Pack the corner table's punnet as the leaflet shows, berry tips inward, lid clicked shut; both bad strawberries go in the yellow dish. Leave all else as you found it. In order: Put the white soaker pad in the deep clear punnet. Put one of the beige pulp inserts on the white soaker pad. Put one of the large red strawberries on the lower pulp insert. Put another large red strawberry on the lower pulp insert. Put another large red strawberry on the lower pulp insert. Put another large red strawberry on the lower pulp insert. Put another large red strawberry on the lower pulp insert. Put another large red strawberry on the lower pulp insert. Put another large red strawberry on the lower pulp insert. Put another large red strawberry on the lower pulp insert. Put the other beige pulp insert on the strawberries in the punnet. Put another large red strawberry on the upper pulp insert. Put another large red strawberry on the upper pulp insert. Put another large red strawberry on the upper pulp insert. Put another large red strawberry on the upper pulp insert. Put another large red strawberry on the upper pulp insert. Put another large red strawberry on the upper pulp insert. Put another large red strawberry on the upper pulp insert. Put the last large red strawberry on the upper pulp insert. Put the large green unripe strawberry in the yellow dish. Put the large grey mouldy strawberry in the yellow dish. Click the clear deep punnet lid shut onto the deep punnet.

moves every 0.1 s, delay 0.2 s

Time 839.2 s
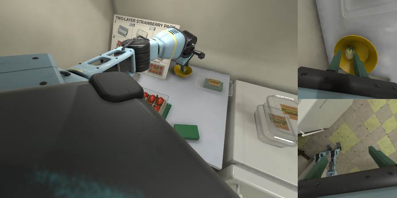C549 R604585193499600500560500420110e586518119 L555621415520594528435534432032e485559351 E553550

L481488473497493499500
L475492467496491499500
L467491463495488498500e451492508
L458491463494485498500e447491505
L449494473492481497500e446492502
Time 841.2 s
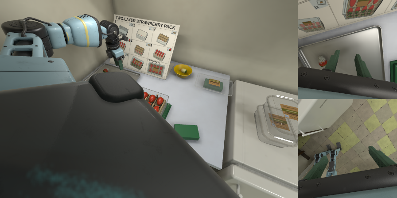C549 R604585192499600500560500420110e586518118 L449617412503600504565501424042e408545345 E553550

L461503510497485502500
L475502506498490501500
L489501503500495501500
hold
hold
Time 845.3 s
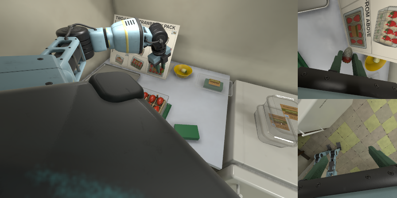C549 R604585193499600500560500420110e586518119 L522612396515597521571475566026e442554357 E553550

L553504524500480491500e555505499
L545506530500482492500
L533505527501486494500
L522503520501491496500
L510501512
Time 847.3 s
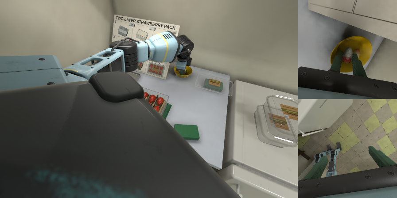C549 R604585193499600500560500420110e586518119 L552626410520594528536467587026e477563353 E553550

L500500500
hold
hold
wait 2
L500489500
L501478499501501500500
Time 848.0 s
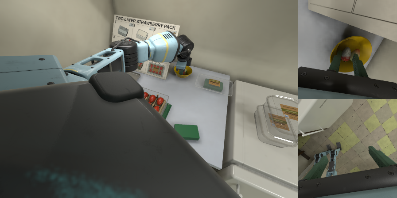C549 R604585193499600500560500420110e586518119 L552626410520594528536467587030e477563353 E553550

L503474498503507502500
L506478495505515505470
L510487493509525508500
L513496490512532511500
L515502489513535513500
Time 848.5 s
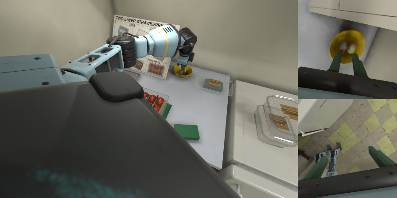C549 R604585193499600500560500420110e586518119 L554616409520593530550464578014e475559355 E553550

L515502489513535514500
L515502489513535514500
L516502489513534515500
L515502489514534516500
L515502488513534516500
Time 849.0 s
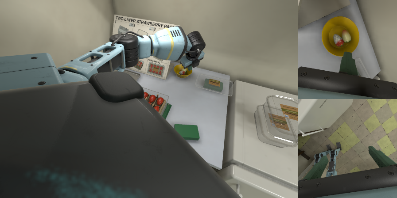C549 R604585193499600500560500420110e586518119 L561617403520590539593470520000e479558354 E553550

L514502489512531516500e509494497
L512501491511527514500
L507500495507517509500
L502501499
hold
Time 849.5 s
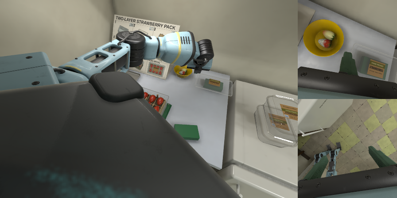C549 R604585193499600500560500420110e586518119 L568617397521585548593499462000e484556352 E553550

L500500500
hold
R501500500
R503501500501501499500
R506502501503502499500
R508503502505502498500
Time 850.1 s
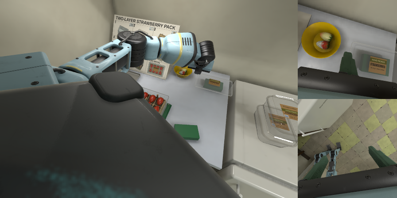C549 R605586193500600500560500420110e586518118 L569618397521585548592500461000e484556352 E553550

R511504502506503497500
R514506503507504497500e498519491
R517507505509504496500e497522490
R519508507510504496500e498527491
R519509509511504495500e498532492
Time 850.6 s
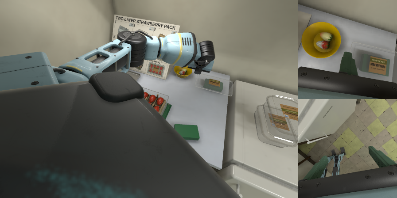C549 R611588194505599513555508417110e585528114 L569618397521585548592500461000e484556352 E553550

R520511513512503495500e500535495
R521511518512503495500e501538497
R521513522513503495500e503542503
R519512528513502494500e505544507
R517508535513501493500e508542514
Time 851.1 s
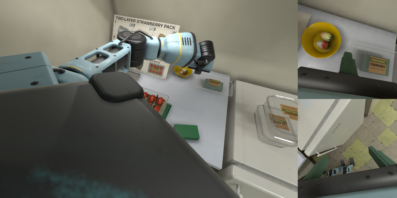C549 R621593200514594531551520416110e584542112 L568617397520585548592500461000e484556352 E553550

R512511539512500495500e510540519
R509507542510499496500e512534523
R503505543508498497500e514528527
R498503543506497498500e515522530
R494501541503497498500e516516531
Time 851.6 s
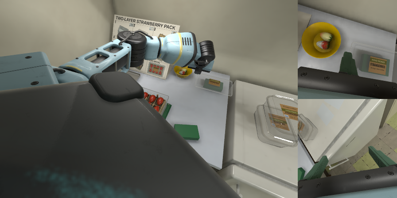C549 R628598223522583552553534423110e591568123 L569617397521585548592500461000e484556352 E553550

R491498537500497499500e517509531
R488498533498497500500e517504531
R488495530497498499500e516499530
R488494527496498498500e516495530
R489494524495498497500e515491529
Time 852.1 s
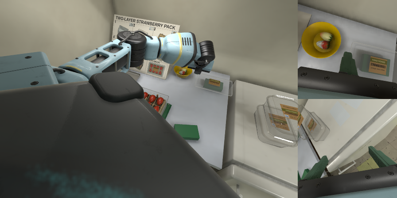C549 R623597243521582553558533426110e600572140 L569617397521585548592500461000e484556352 E553550

R490494522494498497500e514489528
R491491519494499496500e513486527
R492492517494499495500e511485526
R493491515494499494500e510484524
R495490513495500494500e508483522
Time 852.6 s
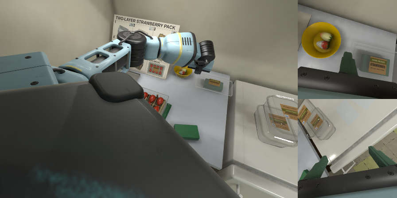C549 R618594255525586544562521424110e607566155 L568618397520585548592500461000e484556352 E553550

R496491511495500494500e507484520
R497490509496500494500e506484517
R498493507496500495500e504486515
R499493505496500495500e503487512
R499493505497500495500e502488510
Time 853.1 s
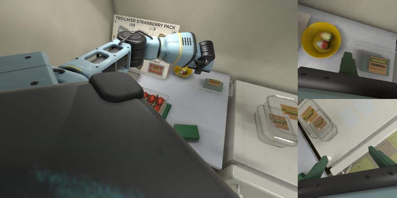C549 R616589260535586536564507423110e611558166 L568617397520585548592500461000e484556352 E553550

R500496503498501497500e502492508
R500496502499501498500e501494505 L500500500
R500498501
R500498501500500499500
hold
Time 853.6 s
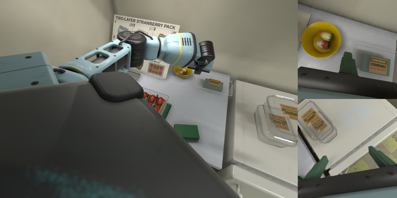C549 R616586262540585533563500423110e612554170 L569617397521585548592500461000e484556352 E553550

hold
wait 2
L502500499 B500500502
L504500497500501500500 B500500504
L505500496 B501500505
L507500495500502500500 B502499507
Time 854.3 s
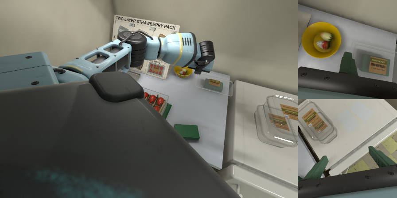C549 R616587262540585533563500423110e612554170 L569618397521585548592500461000e484556352 E553550

L509500494500502500500 B502499509
L511500493500502500500 B503499510
L512500492500502500500 B503498512
L513500491500503500500 B503498514
L515500489500503500500 B504498515
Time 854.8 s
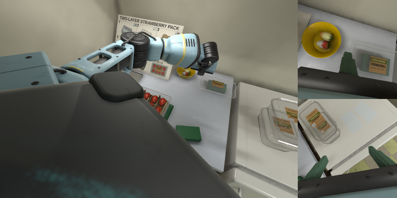C549 R616587262541585533563500423110e613554170 L574618394522585547590500457000e488556350 E553550

L516500488500503500500 B504498516
L517501487500504500500 B504498518
L517501486500504500500 B505498520
L518500485500504500500 B505498520
L520500484500504500500 B505498521
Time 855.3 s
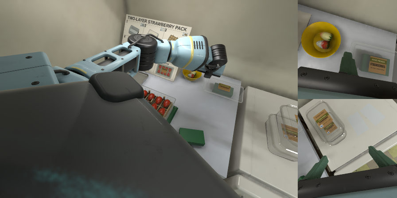C549 R616587262540585533563500423110e613554171 L582618388525585546588500452000e494557347 E553550

L520500483500504500500 B505498522
L520499482500505500500 B506497523
L520500481500505500500 B506497523
L520500481500505500500 B506497524
L520500480500505500500 B506498524
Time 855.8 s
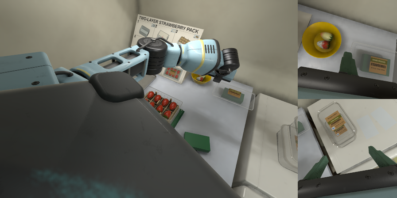C549 R616586262541585533563500423110e613554171 L593618378529585543583500445000e502558342 E553550

L519500480500505499500 B506498524
L519501479500505500500 B506497524
L519501479500504500500 B506497525
L519500478500504500500 B506497524
L517500479500505500500 B505497523
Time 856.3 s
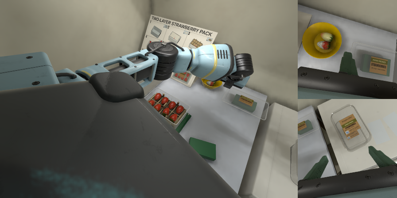C549 R616586262540585533563500423110e613554171 L603618367533585540578500437000e510558335 E553550

L516500479500505500500 B505498523
L516499479500504500500 B506498523
L515500480500504500500 B506498522
L515501481500504500500 B505497520
L513500482500504500500 B504498519
